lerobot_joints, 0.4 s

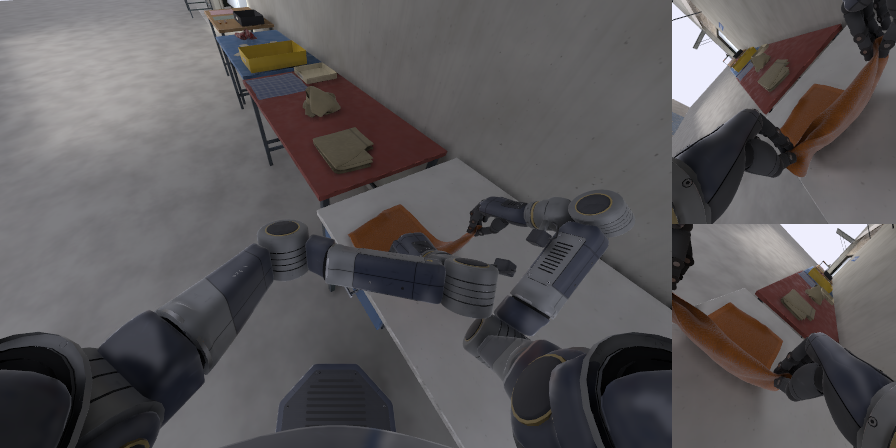R joints 43 35 -1 91 46 -106 -54, 478 -378 993, 11 8 -99, 82 55 14, 0, tips 15 37 125, 22 50 126, 2 49 125, -12 47 122, -28 49 110. L joints -29 67 -76 81 20 -113 100, 379 -181 992, 14 2 -99, -98 -14 -14, 2, tips 19 -36 125, 22 -53 127, 9 -52 127, -13 -47 122, -27 -49 109. Torso joints 629. Base. Head 0 52. Camera 110 -2 1483, 62 0 -79, 0 -100 0
{"right_j1.pos": 42.5, "right_j2.pos": 34.8, "right_j3.pos": -0.6, "right_j4.pos": 91.2, "right_j5.pos": 45.9, "right_j6.pos": -106.0, "right_j7.pos": -54.5, "right_grip.pos": 0, "right_thumb_x.pos": 14.7, "right_thumb_y.pos": 36.7, "right_thumb_z.pos": 124.5, "right_index_x.pos": 22.0, "right_index_y.pos": 50.3, "right_index_z.pos": 125.7, "right_middle_x.pos": 1.8, "right_middle_y.pos": 49.1, "right_middle_z.pos": 124.7, "right_ring_x.pos": -12.3, "right_ring_y.pos": 46.8, "right_ring_z.pos": 121.7, "right_little_x.pos": -27.8, "right_little_y.pos": 49.2, "right_little_z.pos": 109.7, "left_j1.pos": -28.9, "left_j2.pos": 67.0, "left_j3.pos": -76.3, "left_j4.pos": 81.3, "left_j5.pos": 20.1, "left_j6.pos": -112.9, "left_j7.pos": 100.3, "left_grip.pos": 2, "left_thumb_x.pos": 18.6, "left_thumb_y.pos": -35.8, "left_thumb_z.pos": 124.8, "left_index_x.pos": 21.6, "left_index_y.pos": -53.5, "left_index_z.pos": 126.6, "left_middle_x.pos": 8.7, "left_middle_y.pos": -52.5, "left_middle_z.pos": 126.6, "left_ring_x.pos": -12.5, "left_ring_y.pos": -47.2, "left_ring_z.pos": 121.9, "left_little_x.pos": -27.1, "left_little_y.pos": -48.7, "left_little_z.pos": 109.5, "t1.pos": 628.7, "forward.pos": 0.0, "left.pos": 0.0, "turn_left.pos": 0.0, "pan.pos": 0.0, "tilt.pos": 51.6}

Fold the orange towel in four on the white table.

{"right_j1.pos": 42.8, "right_j2.pos": 34.7, "right_j3.pos": -0.5, "right_j4.pos": 91.7, "right_j5.pos": 46.1, "right_j6.pos": -106.4, "right_j7.pos": -54.6, "right_grip.pos": 0, "right_thumb_x.pos": 20.8, "right_thumb_y.pos": 78.5, "right_thumb_z.pos": 100.8, "right_index_x.pos": 17.5, "right_index_y.pos": 24.8, "right_index_z.pos": 112.8, "right_middle_x.pos": 5.0, "right_middle_y.pos": 38.8, "right_middle_z.pos": 118.9, "right_ring_x.pos": -12.3, "right_ring_y.pos": 47.2, "right_ring_z.pos": 121.6, "right_little_x.pos": -27.7, "right_little_y.pos": 49.2, "right_little_z.pos": 109.7, "left_j1.pos": -29.2, "left_j2.pos": 67.0, "left_j3.pos": -76.3, "left_j4.pos": 81.6, "left_j5.pos": 20.0, "left_j6.pos": -113.3, "left_j7.pos": 100.5, "left_grip.pos": 0, "left_thumb_x.pos": 21.0, "left_thumb_y.pos": -78.5, "left_thumb_z.pos": 100.7, "left_index_x.pos": 17.9, "left_index_y.pos": -25.3, "left_index_z.pos": 112.5, "left_middle_x.pos": 4.9, "left_middle_y.pos": -38.3, "left_middle_z.pos": 118.6, "left_ring_x.pos": -12.5, "left_ring_y.pos": -47.1, "left_ring_z.pos": 121.9, "left_little_x.pos": -27.5, "left_little_y.pos": -49.2, "left_little_z.pos": 109.1, "t1.pos": 628.7, "forward.pos": -60.7, "left.pos": -31.9, "turn_left.pos": 0.0, "pan.pos": -0.1, "tilt.pos": 51.6}
